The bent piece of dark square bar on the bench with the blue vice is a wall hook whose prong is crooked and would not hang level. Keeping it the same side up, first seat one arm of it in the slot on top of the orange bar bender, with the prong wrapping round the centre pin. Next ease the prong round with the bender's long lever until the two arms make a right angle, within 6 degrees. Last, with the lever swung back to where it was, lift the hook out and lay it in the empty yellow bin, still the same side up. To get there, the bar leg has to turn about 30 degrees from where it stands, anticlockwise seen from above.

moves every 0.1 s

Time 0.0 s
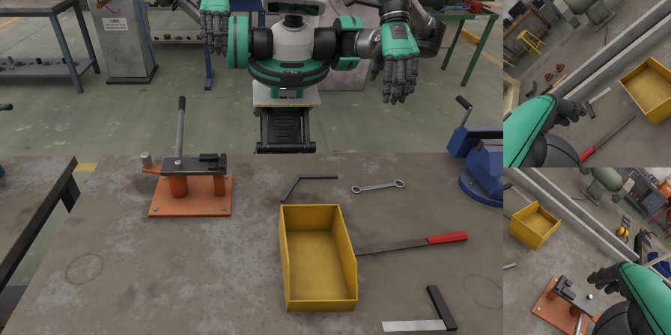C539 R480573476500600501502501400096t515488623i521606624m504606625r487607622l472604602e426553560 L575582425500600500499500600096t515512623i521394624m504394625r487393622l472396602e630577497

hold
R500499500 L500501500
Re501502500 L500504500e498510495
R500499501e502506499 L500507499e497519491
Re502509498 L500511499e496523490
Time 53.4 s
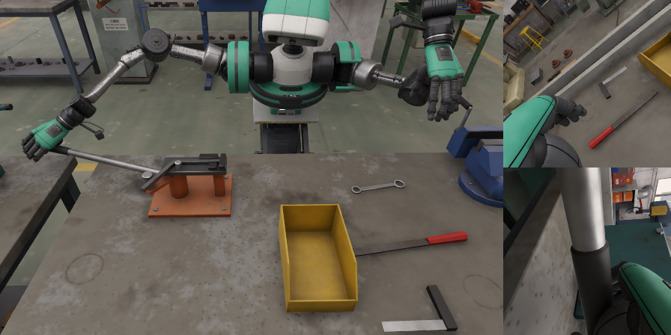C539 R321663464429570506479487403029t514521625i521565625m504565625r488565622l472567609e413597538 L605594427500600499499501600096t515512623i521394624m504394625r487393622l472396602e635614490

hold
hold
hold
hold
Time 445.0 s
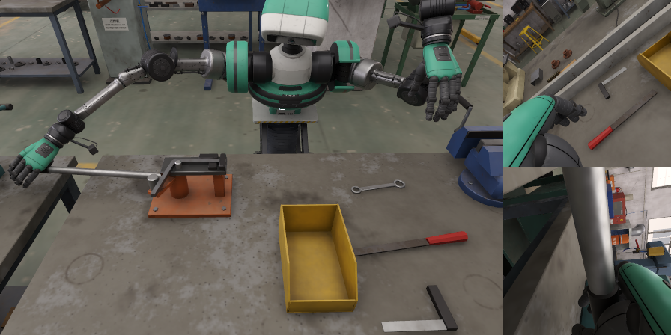C539 R327665434432571485501480402020t515530624i521565625m504565625r488565622l473568609e420604511 L604594427500600499499501600096t515512623i521394624m504394625r487393622l472396602e635614490

hold
R511500481
Rt503511498
hold
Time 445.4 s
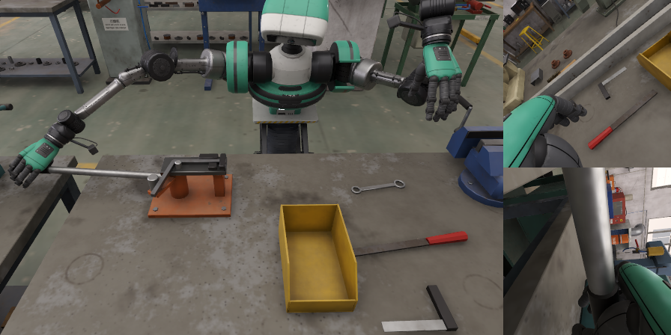C539 R327665434432571485501480402020t515530624i521565625m504565625r488565622l473568609e420604511 L604594427500600499499501600096t515512623i521394624m504394625r487393622l472396602e635614490

Rt503510498
Rt503509499
hold
hold
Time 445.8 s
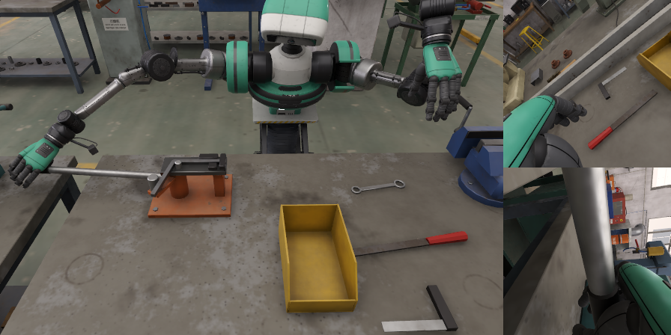C539 R327665434432572485501480402020t514530624i521565625m504565625r488565622l473568609e420604511 L604594427500600499499501600096t515512623i521394624m504394625r487393622l472396602e635614490

hold
R511500481
hold
hold
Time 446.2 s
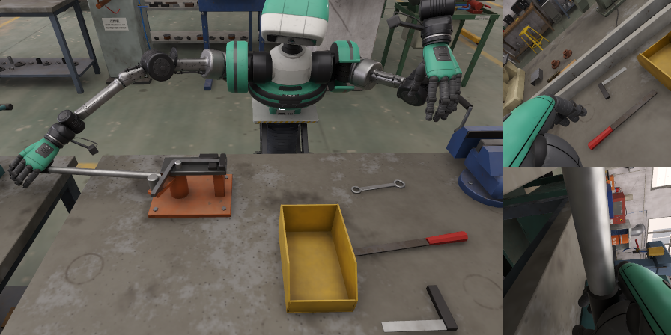C539 R327665434432572485501480402021t514529624i521565625m504565625r488565622l473568609e420604511 L604594427500600499499501600096t515512623i521394624m504394625r487393622l472396602e635614490

hold
hold
R511500481
hold
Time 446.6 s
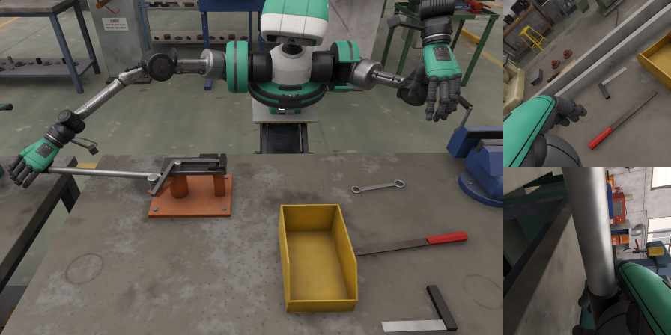C539 R327665434432572485501480402021t514529624i521565625m504565625r488565622l473568609e420604511 L604594427500600499499501600096t515512623i521394624m504394625r487393622l472396602e635614490

hold
hold
hold
hold
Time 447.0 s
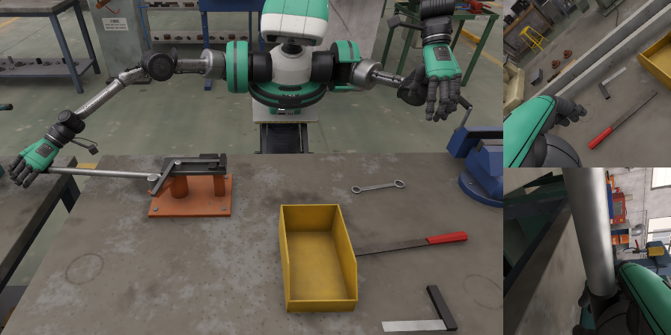C539 R327665434432572485501480402021t514529624i521565625m504565625r488565622l473568609e420604511 L604594427500600499499501600096t515512623i521394624m504394625r487393622l472396602e635614490

hold
R511500481
hold
hold
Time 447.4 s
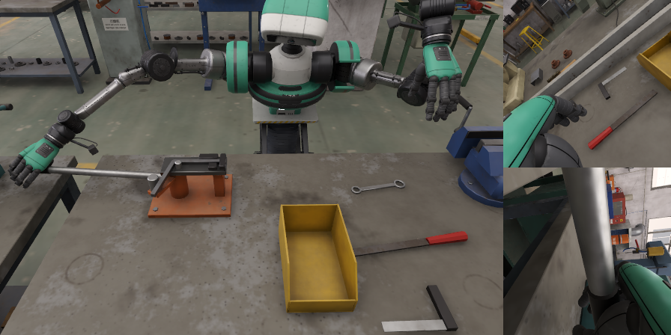C539 R327665434432572485501480402021t514529624i521565625m504565625r488565622l473568609e420604511 L604594427500600499499501600096t515512623i521394624m504394625r487393622l472396602e635614490

hold
hold
R512500481
hold
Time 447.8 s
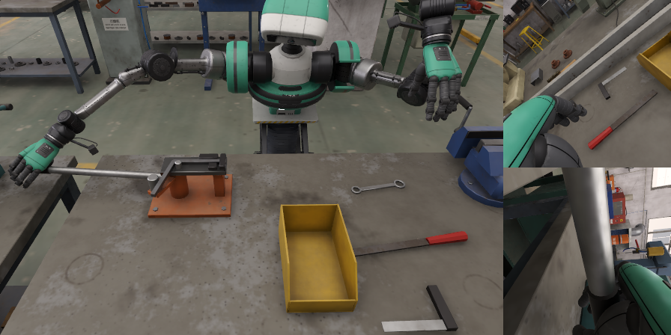C539 R327665434432572485501480402021t514529624i521565625m504565625r488565622l473568609e420604512 L604594427500600499499501600096t515512623i521394624m504394625r487393622l472396602e635614490

hold
hold
hold
R511500480
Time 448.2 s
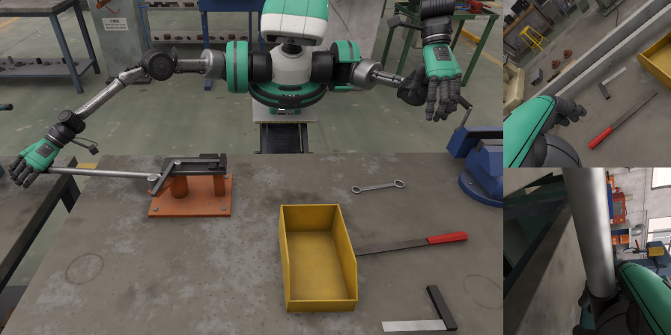C539 R327665434432572485501480402021t513529624i521565625m504565625r488565622l473568609e420604512 L604594427500600499499501600096t515512623i521394624m504394625r487393622l472396602e635614490

hold
hold
Rt504511499
hold
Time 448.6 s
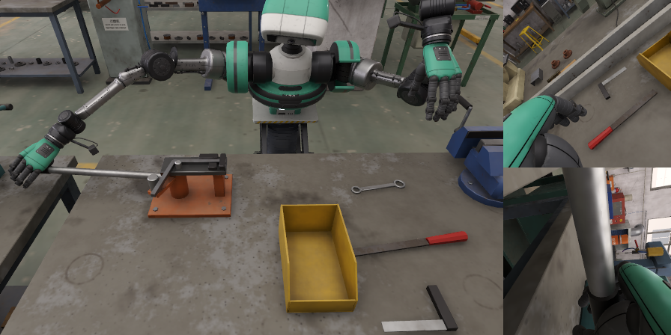C539 R327665434431571485501480402021t514529624i521565625m504565625r488565622l473568609e420604512 L604594427500600499499501600096t515512623i521394624m504394625r487393622l472396602e635614490

hold
hold
hold
Rt504513498
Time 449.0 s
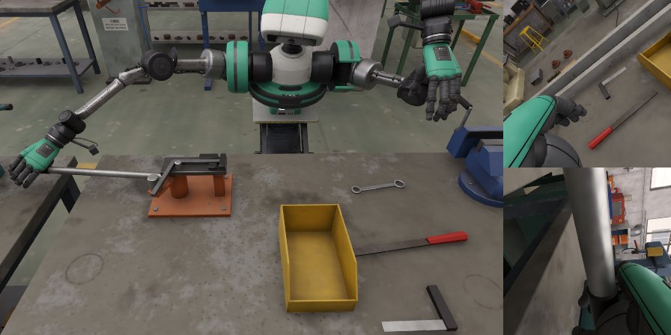C539 R327665434431571484501480402022t514528625i521565625m504565625r488565622l473568609e420604512 L604594427500600499499501600096t515512623i521394624m504394625r487393622l472396602e635614490

hold
hold
Rt504513498
R512500480
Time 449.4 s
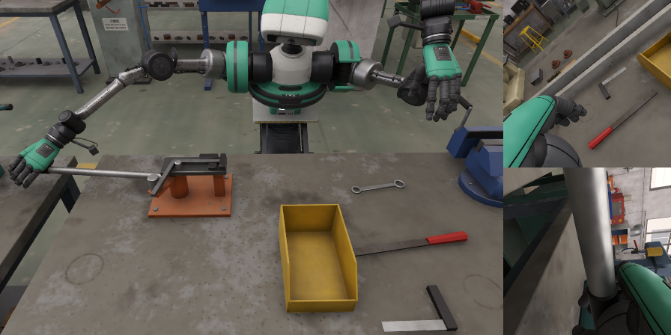C539 R327665434431571484501480402021t514528624i521565625m504565625r488565622l473568609e420604512 L604594427500600499499501600096t515512623i521394624m504394625r487393622l472396602e635614490

hold
hold
hold
hold
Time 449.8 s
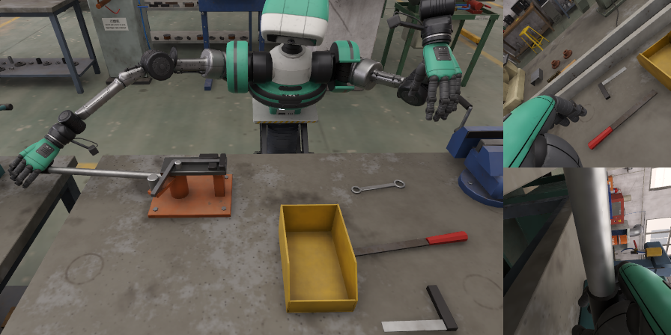C539 R327664434431571484502480402021t514529624i521565625m504565625r488565622l473568609e420604512 L604594427500600499499501600096t515512623i521394624m504394625r487393622l472396602e635614490

hold
hold
hold
R513501480
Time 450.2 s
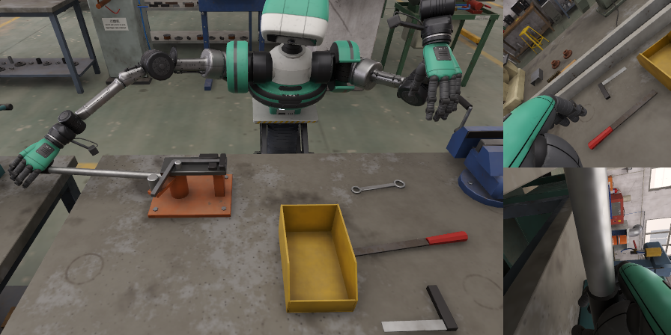C539 R327664434431570484502479402021t515528624i521565625m504565625r488565622l473568609e420604512 L604594427500600499499501600096t515512623i521394624m504394625r487393622l472396602e635614490

hold
hold
hold
hold
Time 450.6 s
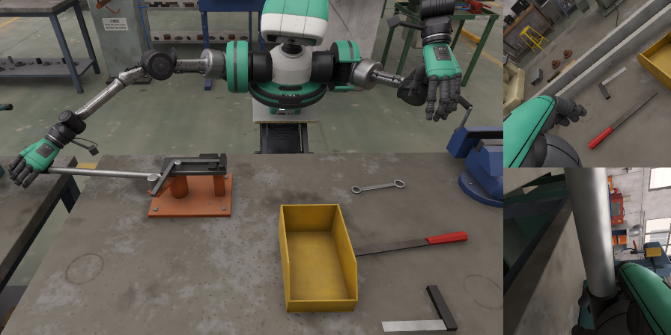C539 R327664434431570484502479402021t515528624i521565625m504565625r488565622l473568609e419604512 L604594427500600499499501600096t515512623i521394624m504394625r487393622l472396602e635614490

hold
hold
hold
hold
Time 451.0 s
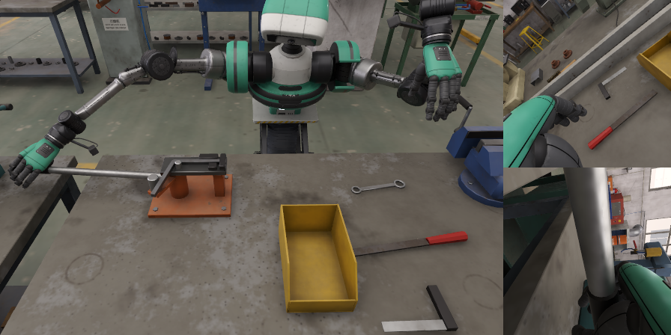C539 R327664434431571484502480402021t514529624i521565625m504565625r488565622l473568609e420604512 L604594427500600499499501600096t515512623i521394624m504394625r487393622l472396602e635614490

hold
hold
hold
hold
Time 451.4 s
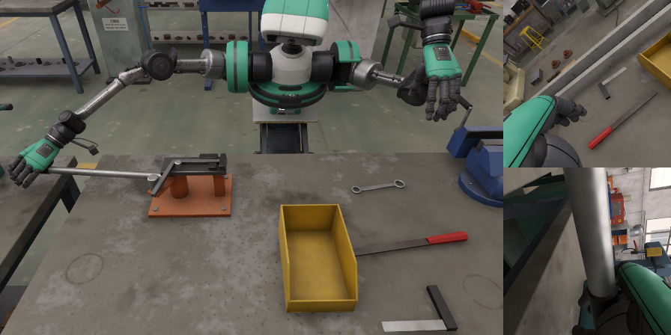C539 R327664434431571484502480402021t514529624i521565625m504565625r488565622l473568609e420604512 L604594427500600499499501600096t515512623i521394624m504394625r487393622l472396602e635614490

hold
R514500480
hold
hold
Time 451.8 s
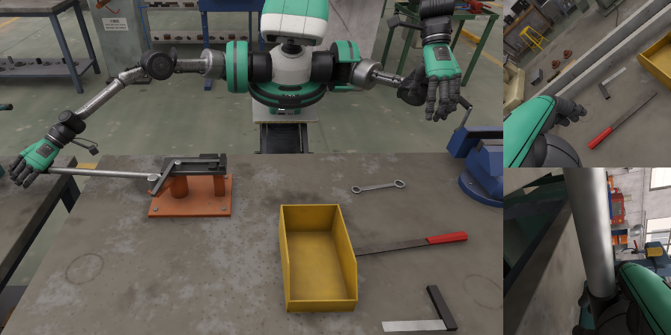C539 R327665434431571484501480402021t514529624i521565625m504565625r488565622l473568609e420604512 L604594427500600499499501600096t515512623i521394624m504394625r487393622l472396602e635614490

Rt504512499
hold
hold
R513500480
